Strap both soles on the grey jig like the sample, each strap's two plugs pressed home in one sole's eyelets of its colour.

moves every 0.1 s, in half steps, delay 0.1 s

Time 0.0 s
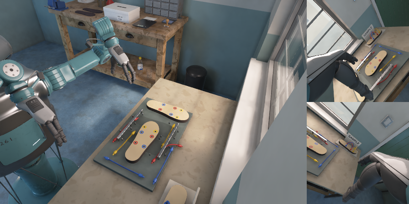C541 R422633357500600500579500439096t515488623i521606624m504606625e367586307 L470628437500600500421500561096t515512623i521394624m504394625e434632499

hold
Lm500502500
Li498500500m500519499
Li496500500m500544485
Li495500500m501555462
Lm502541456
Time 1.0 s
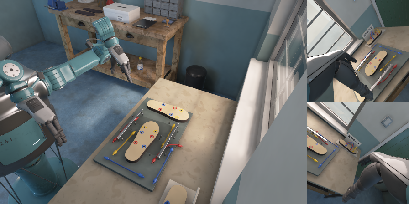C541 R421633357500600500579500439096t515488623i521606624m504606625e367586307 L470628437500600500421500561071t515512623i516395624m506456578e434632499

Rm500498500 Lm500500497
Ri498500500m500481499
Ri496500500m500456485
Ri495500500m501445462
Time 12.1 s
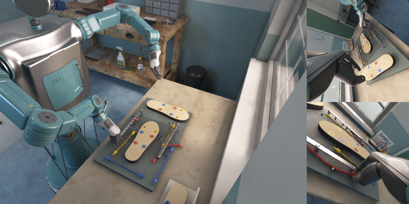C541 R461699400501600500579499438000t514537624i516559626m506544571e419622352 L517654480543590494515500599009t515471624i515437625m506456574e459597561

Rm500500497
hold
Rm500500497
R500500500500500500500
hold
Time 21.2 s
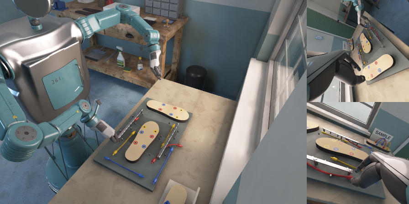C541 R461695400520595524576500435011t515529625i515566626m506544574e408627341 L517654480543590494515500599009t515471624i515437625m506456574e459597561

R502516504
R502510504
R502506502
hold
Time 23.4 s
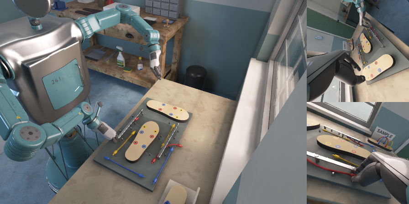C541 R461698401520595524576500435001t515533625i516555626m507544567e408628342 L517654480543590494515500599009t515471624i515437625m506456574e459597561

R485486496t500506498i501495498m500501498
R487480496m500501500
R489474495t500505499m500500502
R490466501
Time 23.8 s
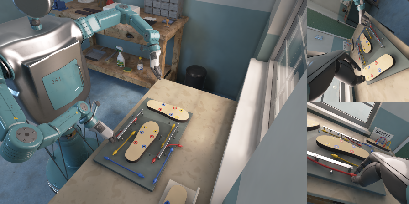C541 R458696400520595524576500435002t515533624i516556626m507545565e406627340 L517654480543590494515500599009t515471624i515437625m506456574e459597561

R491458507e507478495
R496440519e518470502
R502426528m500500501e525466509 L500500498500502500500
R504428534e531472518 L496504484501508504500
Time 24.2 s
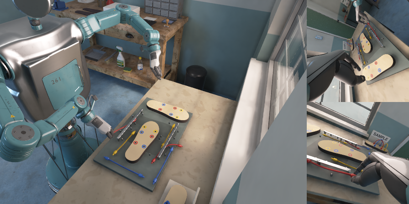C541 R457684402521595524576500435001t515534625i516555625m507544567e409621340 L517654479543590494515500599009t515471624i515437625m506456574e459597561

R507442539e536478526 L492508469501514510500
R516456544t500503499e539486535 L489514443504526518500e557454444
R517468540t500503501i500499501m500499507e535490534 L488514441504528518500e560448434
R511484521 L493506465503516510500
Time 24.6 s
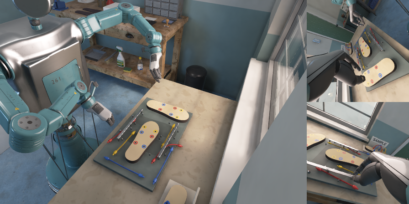C541 R459673411520595523576500435000t515538624i517551624m507544568e416617346 L515656471534594490529500596009t515471624i515437625m506456574e469589551

R503496506t500503500 L497502490
Ri500497499
Rt501507498i501493498m500500499
Rt501505498i501495498m500500497
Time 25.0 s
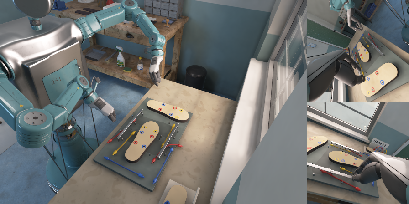C541 R460671412520595523576500435000t515539625i517551626m507543574e417617347 L514657468531594490532500595009t515471624i515437625m506456574e470589550

R500500500t501505499i501496499
Rt501500499i500501500m500500499
Rt500494500i499509500m500500502
Rt500490500i498512500
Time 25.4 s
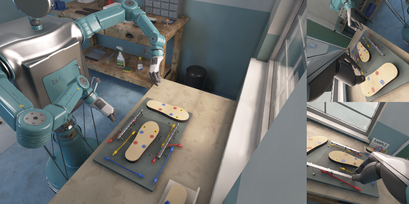C541 R460672412520595524576500435000t515539624i517551626m507543572e417617347 L514657468531594490532500595009t515471624i515437625m506456574e470589550

Rm500500502
Ri499507500
hold
hold
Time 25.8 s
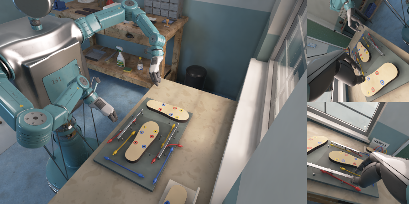C541 R460672412520595524576500435007t515530624i515562626m507543574e417617347 L514657468531594490532500595009t515471624i515437625m506456574e470589550

R500498498
R498492498
R498488496
R498484496
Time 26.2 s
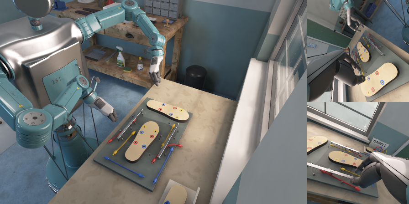C541 R459671412520595524576500435008t515530624i515563626m507543574e417617346 L514657468531594490532500595009t515471624i515437625m506456574e470589550

R498484496
R498490498
hold
hold
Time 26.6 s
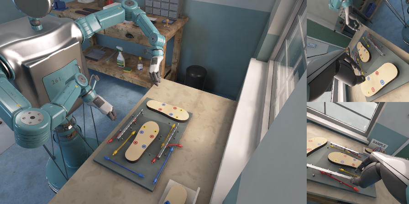C541 R459668411520595524576500435008t515530624i515563626m507543574e417615346 L514657468531594490532500595009t515471624i515437625m506456574e470589550

R497512490495500505500t500497500i500503500
R493526479487498510500t500495500i500506500
R489546461480496519500t500495500
R485562449473496524500e498500498
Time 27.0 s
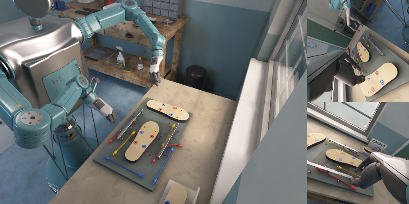C541 R457673407513598516577500436015t515526624i515568626m507543574e416616345 L514657468531594490532500595009t515471624i515437625m506456574e470589550

R486570455475496521500e501508504
R490566469482496514500e501516508
R494550485491498507500e501518506
R499530494
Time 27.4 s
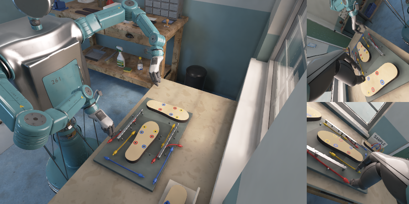C541 R455686399502600503578500438017t515524624i515569626m507543574e416617346 L514657468531594490532500595009t515471624i515437625m506456574e470589550

R500514500
hold
hold
R500500500
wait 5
R502518502
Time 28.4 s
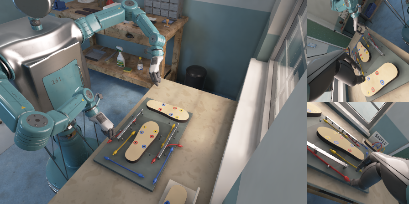C541 R455688399502600502578500438017t515524624i515569626m507543574e416619346 L514657468531594490532500595009t515471624i515437625m506456574e470589550

R503538506498502502500
R501546506
R501540504
R500530500
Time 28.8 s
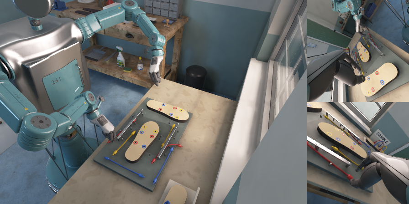C541 R455694400501600501578500437017t515524624i515569626m507543574e416623348 L514657468531594490532500595009t515471624i515437625m506456574e470589550

R500518500
R500508500e502498504
hold
hold
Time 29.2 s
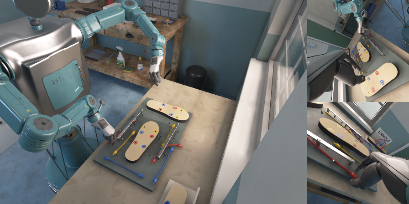C541 R455699400501600501578500437017t515524624i515569625m507543574e416625349 L514657468531594490532500595009t515471624i515437625m506456574e470589550

hold
Rt500506500i500495500
hold
Rt500506500i500494500
Rt500505500i500493500
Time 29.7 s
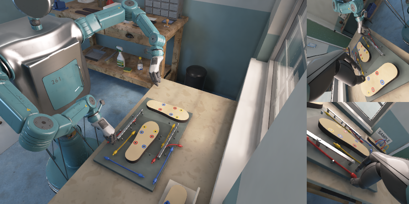C541 R455699400502600501578500437011t515529624i515568626m507543574e416625349 L514657468531594490532500595009t515471624i515437625m506456574e470589550

Rt500504500i501492499
Rt500504500i501490499
Rt500504500i501491499
Rt500504500i501493500
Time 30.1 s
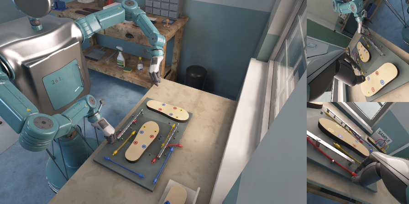C541 R455699400502600501578500437004t515534625i515562626m507543574e416625349 L514657468531594490532500595009t515471624i515437625m506456574e470589550

Rt500505500i501492499
Rt500502499i501494498
Rt501506498i502490497m500500498
Rt501508497i502489496m500500497
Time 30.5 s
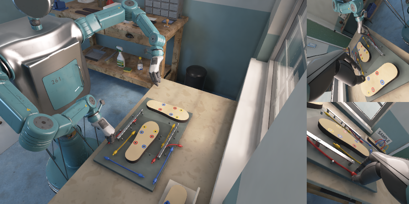C541 R455698400502600501578499437001t515536625i515560627m507543574e416625349 L514657468531594490532500595009t515471624i515437625m506456574e470589550

Rm500500497
Ri502489496m500500497
Rt500508498m500500497
Rm500500497
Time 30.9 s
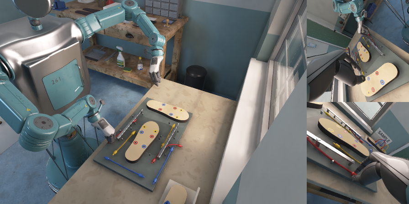C541 R455699400502600501578500437000t515536624i516559626m507543570e416625349 L514657468531594490532500595009t515471624i515437625m506456574e470589550

hold
Rt501509497i501490497m500500497
R498498502
R496488502m500500497
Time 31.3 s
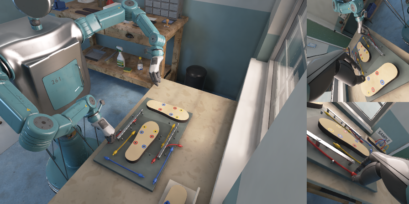C541 R455699400501600501578500437000t515536625i516558626m507544567e416625349 L514657468531594490532500595009t515471624i515437625m506456574e470589550

R493474505
R485462510m500501498
R473458512
R459460509
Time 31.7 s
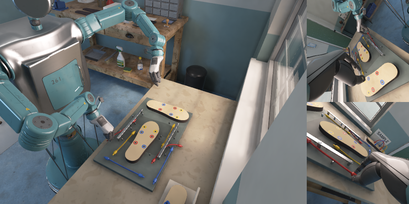C541 R453693402501600502578500437001t515536624i516558626m507544564e417623349 L514657468531594490532500595009t515471624i515437625m506456574e470589550

R460458505e501484492
R472454502e503478494
R491450507e510474501
R508446515e519466510
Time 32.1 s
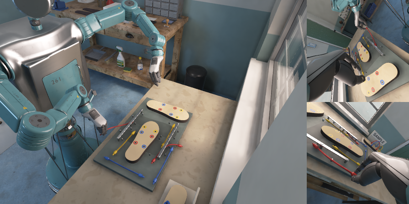C541 R446684403501600502578500437001t515536624i516558626m507545564e417619347 L514657468531594490532500595009t515471624i515437625m506456574e470589550

R517442522e529448520
R521442523e527450523
R524444527e523460523
R528450529e521470525
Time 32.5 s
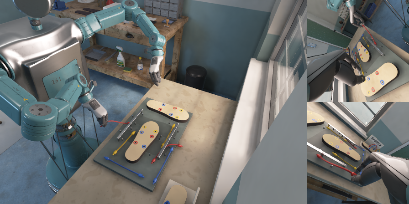C541 R449672407501600502578500437001t515536624i516558626m507545564e422610352 L514657468531594490532500595009t515471624i515437625m506456574e470588550

R534452530e524458531
R534454532e524448533
R536454532e520454534
R538456531e519460536
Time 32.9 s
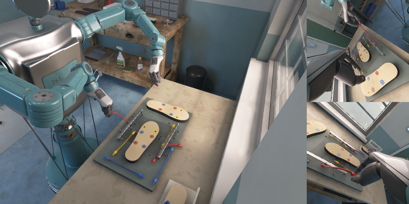C541 R456662414501600501578500437001t515536624i516558626m507545564e427600358 L514657468531594490532500595009t515471624i515437625m506456574e470588550

R538460529e514454532
R536464528e512456533
R529466520 L499502492500504500500
R517470506 L493506477500510502500
